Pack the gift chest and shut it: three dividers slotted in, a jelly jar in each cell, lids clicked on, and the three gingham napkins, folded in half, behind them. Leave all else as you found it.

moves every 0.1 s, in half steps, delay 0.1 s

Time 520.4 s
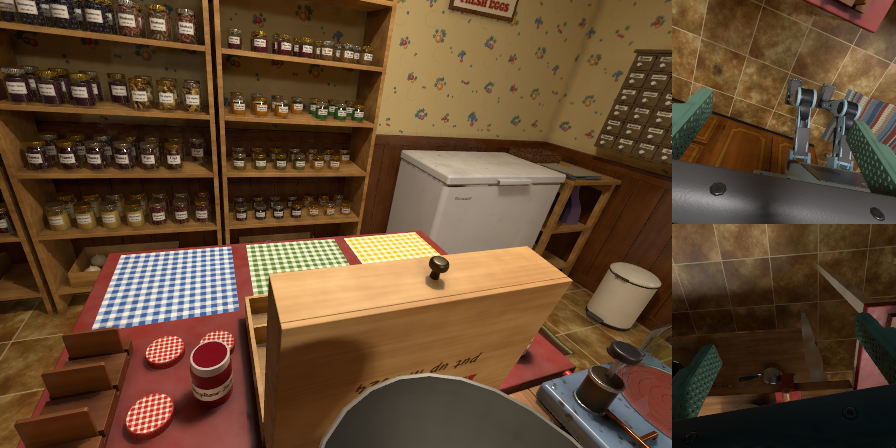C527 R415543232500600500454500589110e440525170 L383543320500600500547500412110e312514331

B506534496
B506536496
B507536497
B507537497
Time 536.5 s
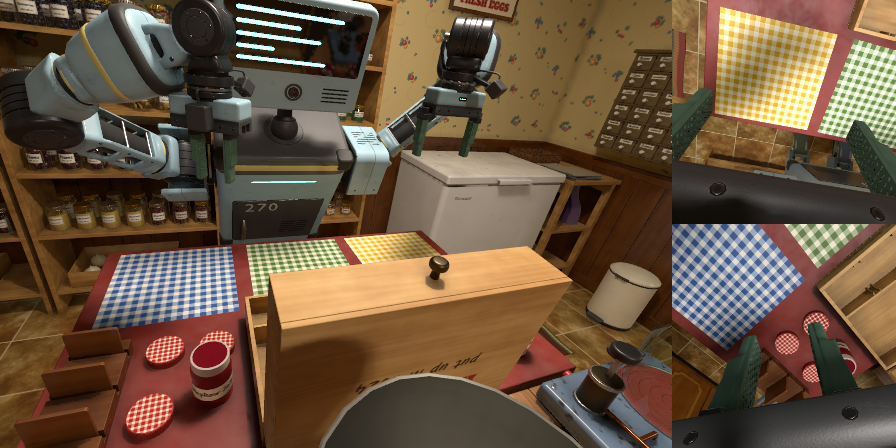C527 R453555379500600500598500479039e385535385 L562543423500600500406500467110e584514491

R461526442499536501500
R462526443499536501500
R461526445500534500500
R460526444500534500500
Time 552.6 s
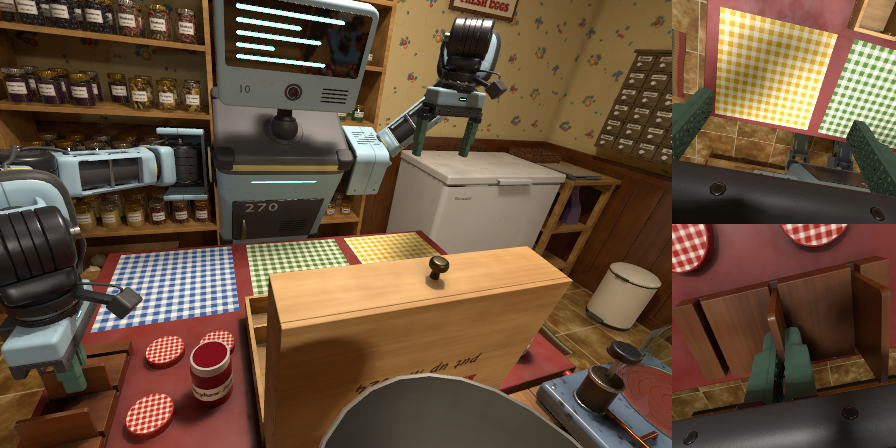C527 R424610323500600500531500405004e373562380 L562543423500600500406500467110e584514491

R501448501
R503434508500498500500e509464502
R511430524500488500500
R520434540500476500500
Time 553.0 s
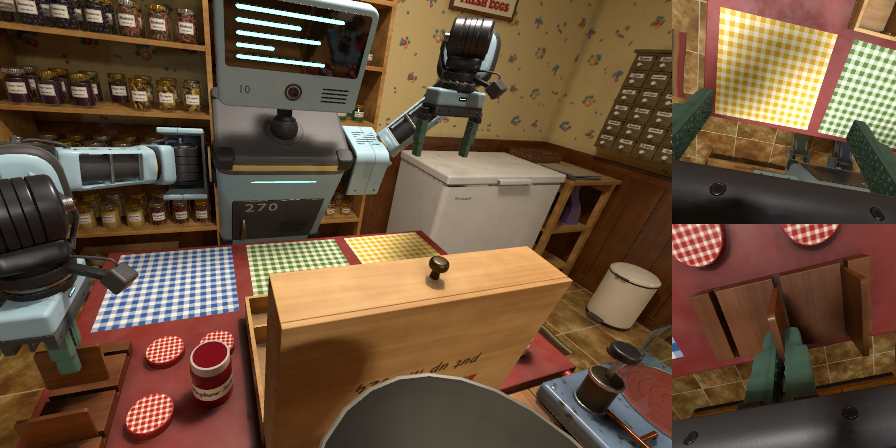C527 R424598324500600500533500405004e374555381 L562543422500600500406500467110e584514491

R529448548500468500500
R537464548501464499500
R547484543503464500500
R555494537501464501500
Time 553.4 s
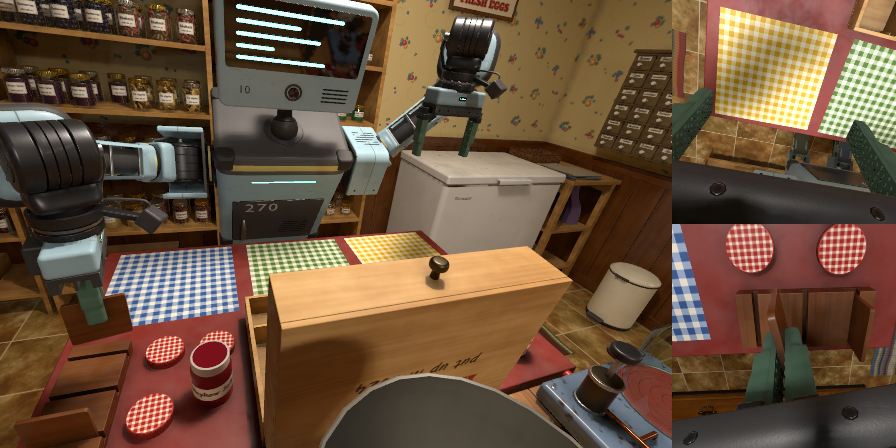C527 R431587334500600500555500416004e375552382 L562543423500600500406500467110e584514491

R558500535500462500500
R559500533500462500500
R556500533500464500500
R558500535500464500500e531488493
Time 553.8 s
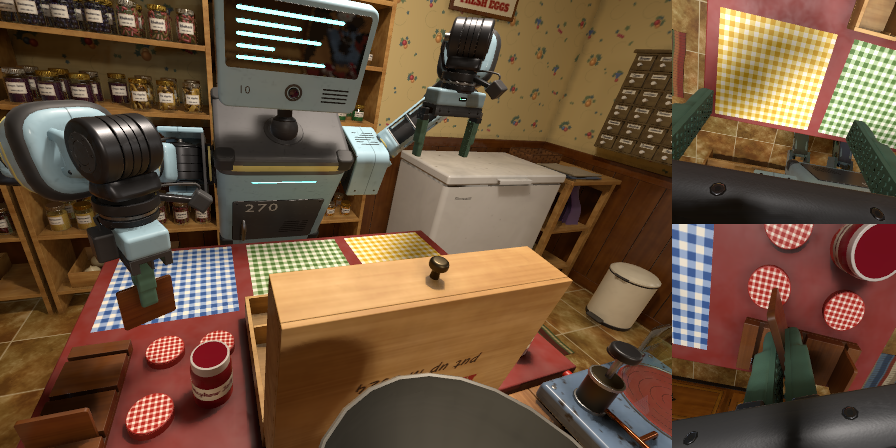C527 R443587341500600500574500433004e380551380 L562543422500600500406500467110e584514491

R558502535501464499500
R556500533501464499500
R558500532500464500500
R559500533500462500500
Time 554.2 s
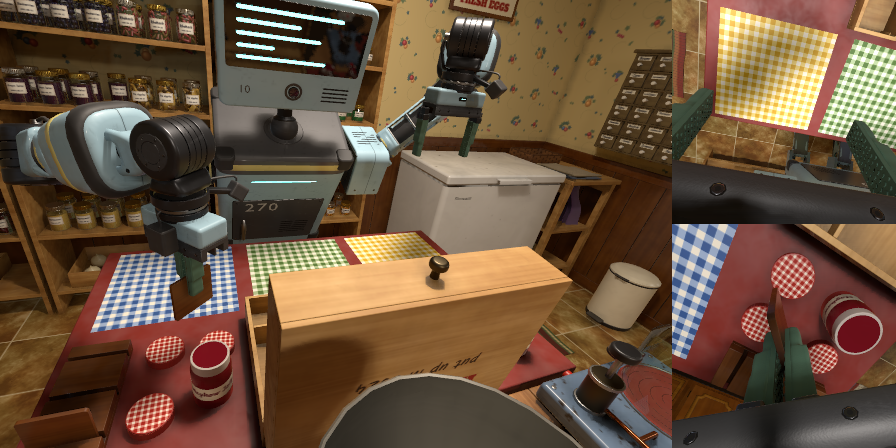C527 R455587349500600500590500456004e387550378 L562543423500600500406500467110e584514491

R558502535500464500500
R558500535499464499500
R558498535499464499500
R558500535500462500500
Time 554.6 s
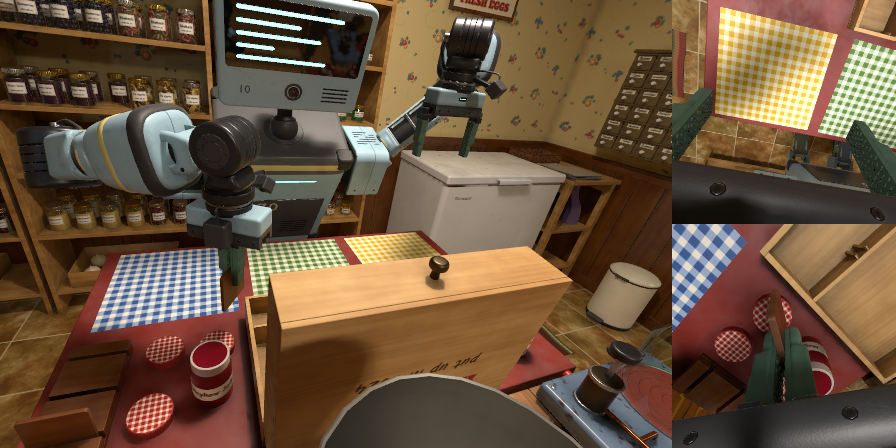C527 R469587356500600500599500483004e397550376 L562543422500600500406500467110e584514491

R558502535500464500500e550492499
R559502533501466499500
R566502531501470499500
R575506531500474500500
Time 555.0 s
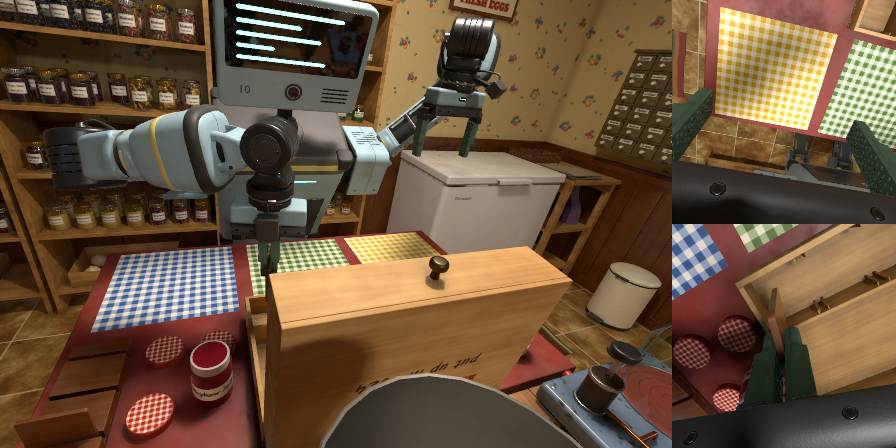C527 R482587364500600500599500511004e408549376 L562543422500600500406500467110e584514491

R583508531500478500500
R586512528500482500500
R570522521499486499500
R547530514499492499500
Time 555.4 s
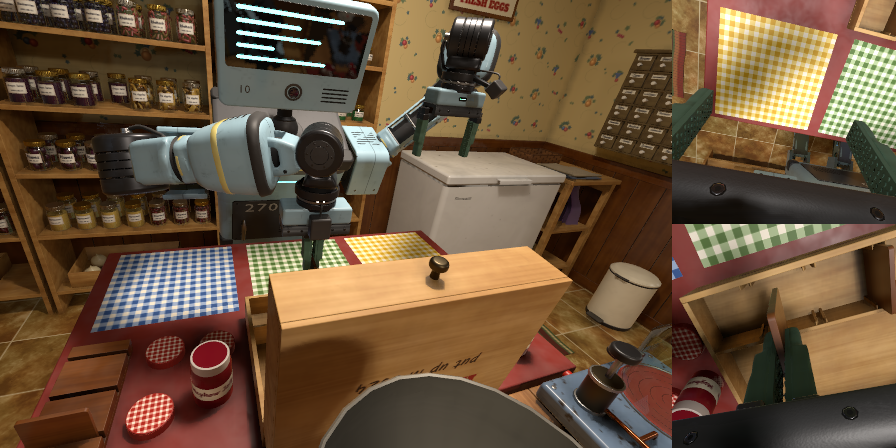C527 R500589370500600501596500528004e425549378 L562543423500600500406500467110e584514491

R524532506500496500500
R509530502
R503518500
hold
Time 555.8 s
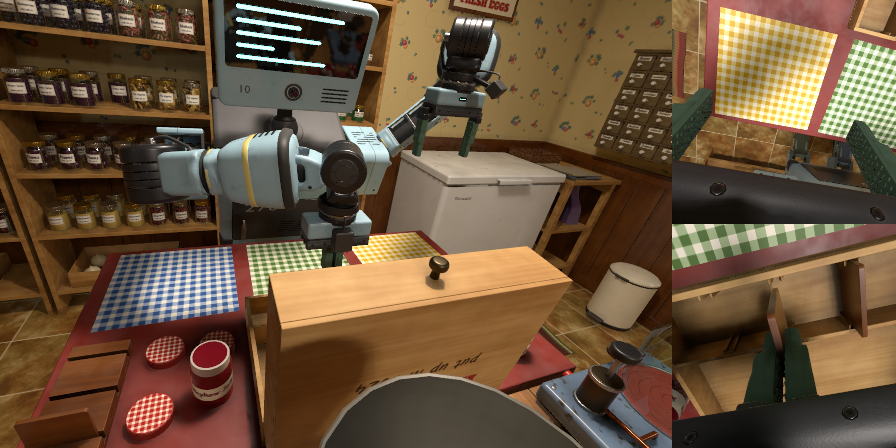C527 R507596372500600500595500532004e431553379 L562543422500600500406500467110e584514491

hold
hold
R499502501
R499504501
R499508501
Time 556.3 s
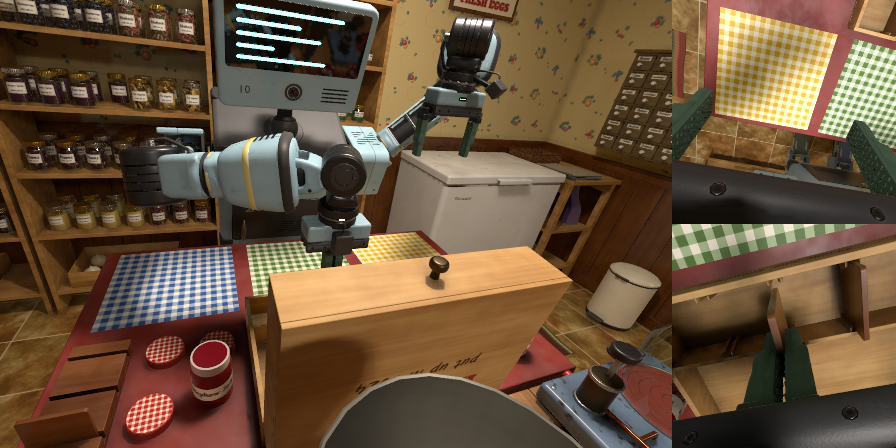C527 R507597372500600500595500532004e431553379 L562543423500600500406500467110e584514491

R499510501500498500500
R499510501
R499510501
R499512501
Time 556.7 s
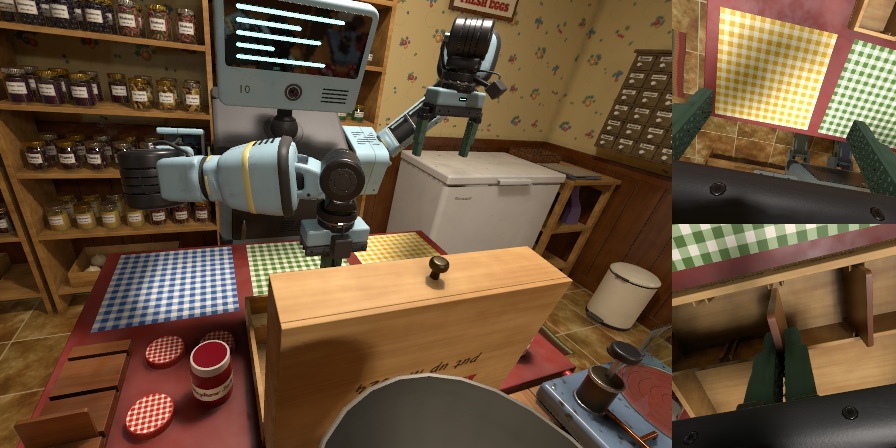C527 R506599373500600500594500533004e431554378 L562543422500600500406500467110e584514491

R500512500
R500510500e497498500
R500510500
R500510500
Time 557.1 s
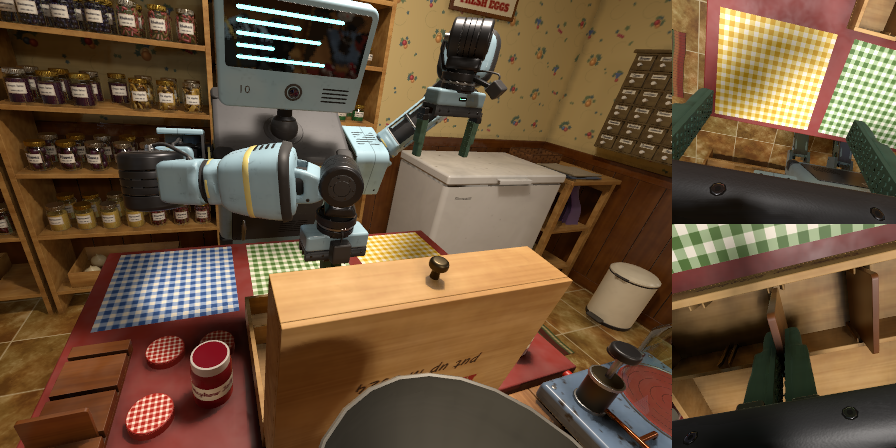C527 R506602373500600500594500533004e430555378 L562543423500600500406500467110e584514491

R500512500
R500512500
R499512499
R499512499
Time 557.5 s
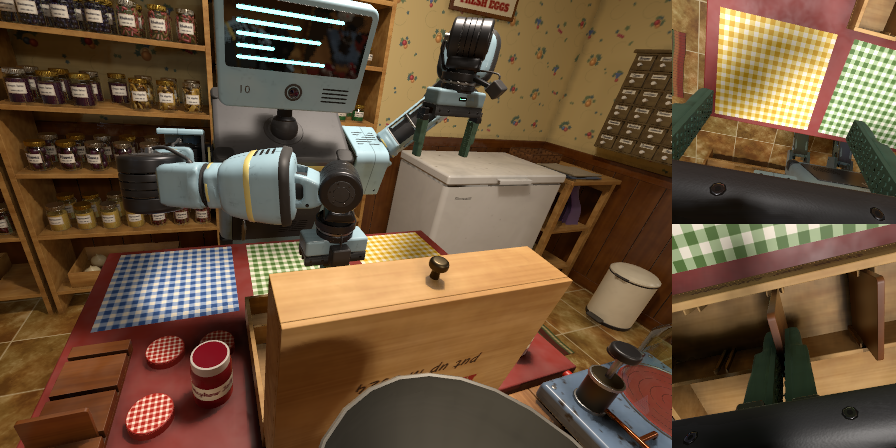C527 R506604373500600500594500533004e430556377 L562543423500600500406500467110e584514491

R501512499
R501512499
R501510499
R500510500499500499500
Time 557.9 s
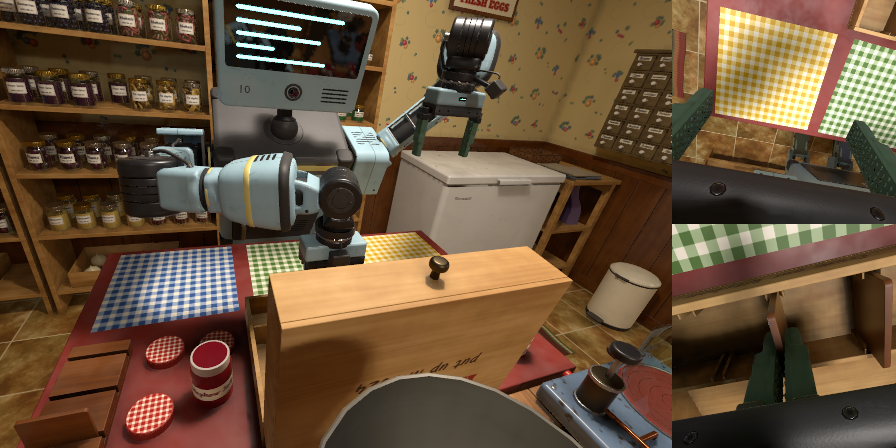C527 R506607373500600500594500533004e430558377 L562543423500600500406500467110e584514491

R499512499
R500512497
R501512499
R501512499
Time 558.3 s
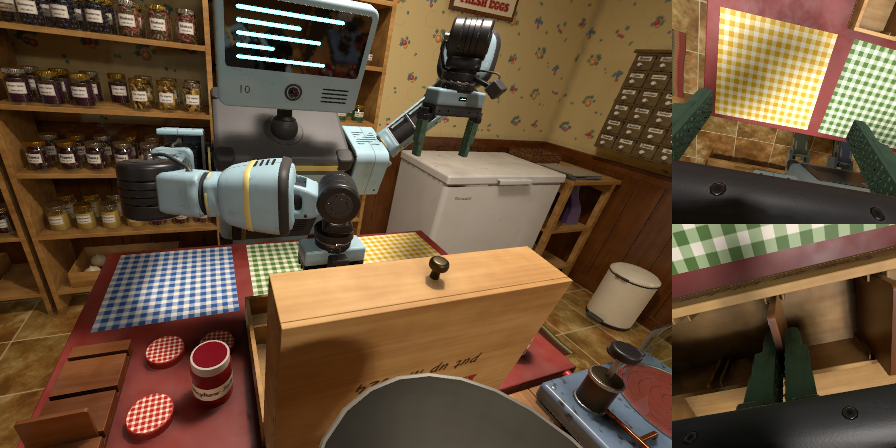C527 R506609373500600500594500533004e430559377 L562543423500600500406500467110e584514491

R500512497
R500512497
R500514497
R500500500
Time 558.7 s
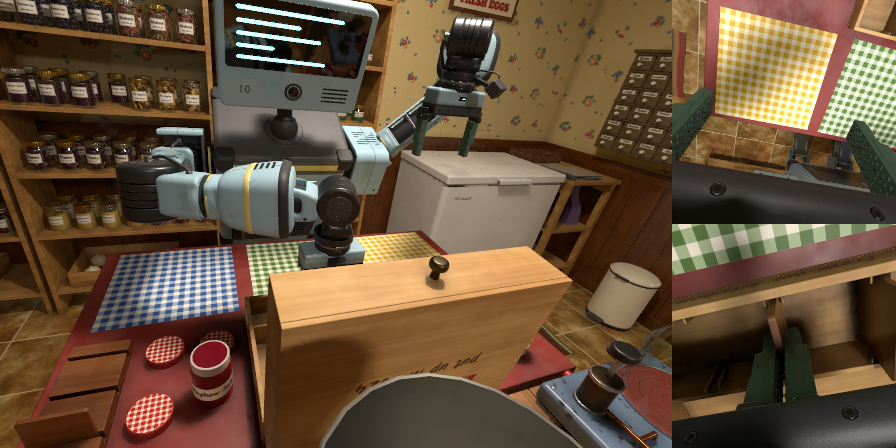C527 R506610373501600500594500533004e430559377 L562543423500600500406500467110e584514491

hold
hold
hold
hold
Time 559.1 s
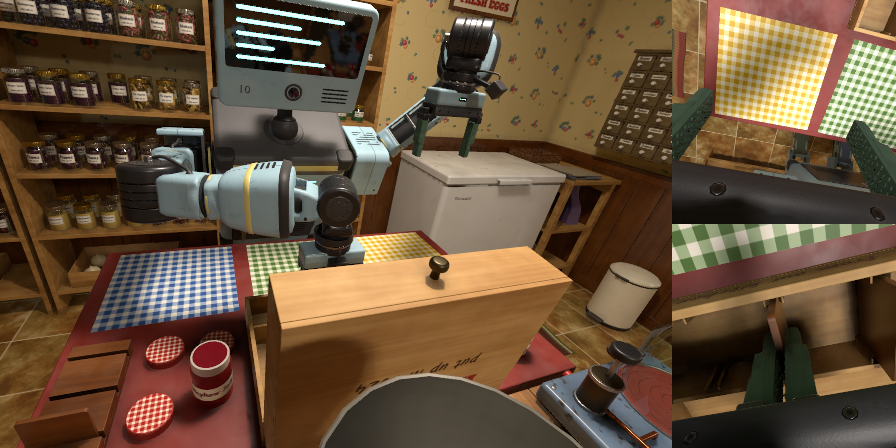C527 R506610373500600500594500533004e430559377 L562543423500600500406500467110e584514491

hold
R501500499500500500528
hold
hold
hold
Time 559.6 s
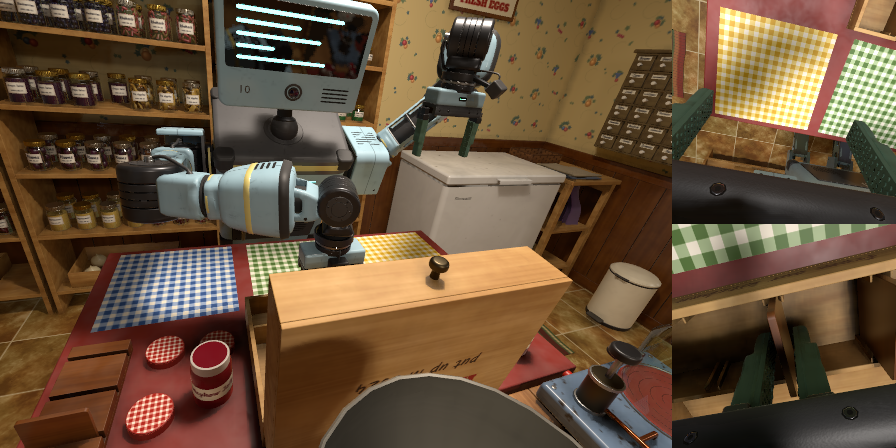C527 R506610373500600500594500533024e430559377 L562543423500600500406500467110e584514491

hold
hold
R500496500
R500484500
R497466500
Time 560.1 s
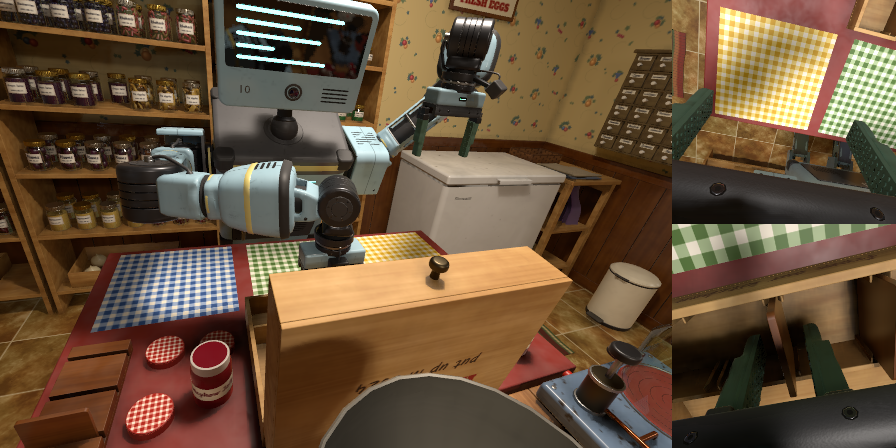C527 R506609373500600500594500533032e430559377 L562543422500600500406500467110e584514491

R497448500
R491434498500502500500
R474430490501508501500
R457436476501514501500
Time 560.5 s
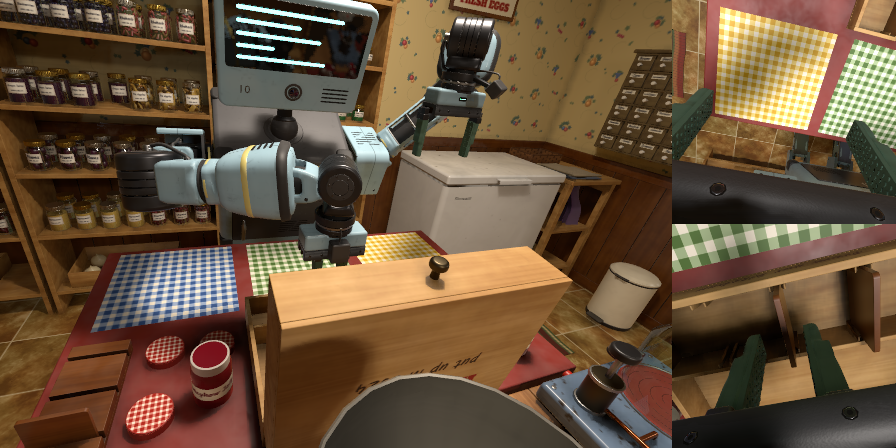C527 R505599372500600500595500533032e429554378 L562543423500600500406500467110e584514491

R446452467500520500500
R443468461500526500500
R445486457500532500500
R446498453500536500500
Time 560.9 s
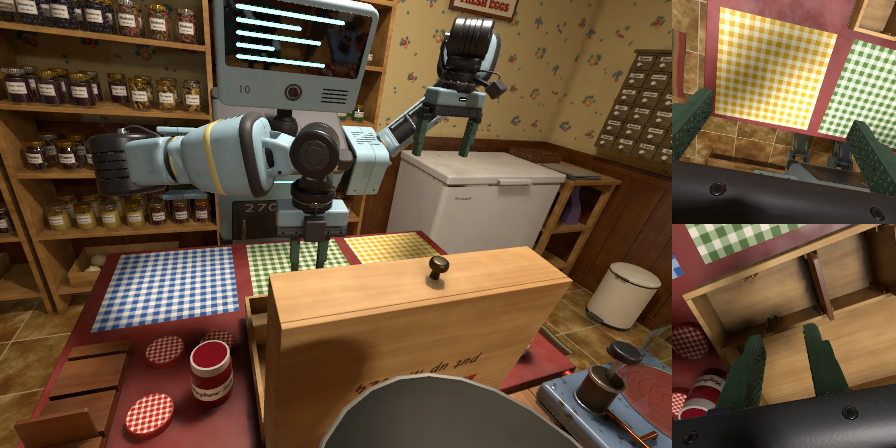C527 R494588366500600500598500518032e420549377 L562543423500600500406500467110e584514491

R447502451500536500500e457498496
R447502448500536500500e462496497
R447500448500536500500
R447502451500536500500
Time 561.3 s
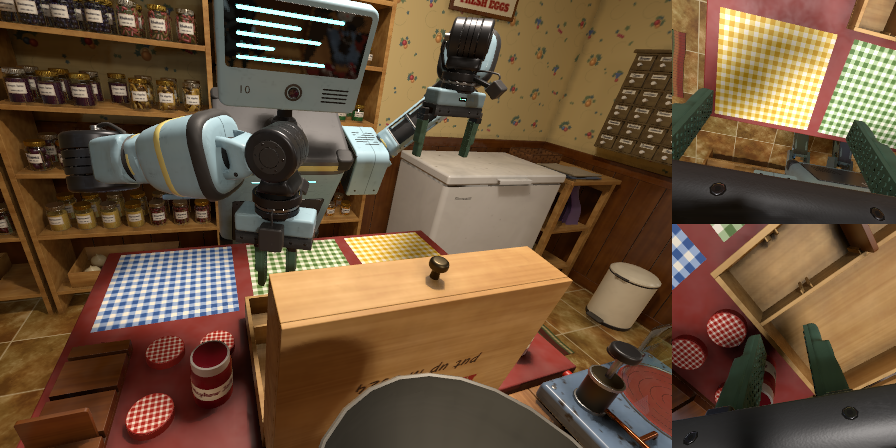C527 R482588355500600500600500490032e410549376 L562543422500600500406500467110e584514491

R447502451500534500500
R447502451501534501500
R447502451501536501500
R448502450500536500500
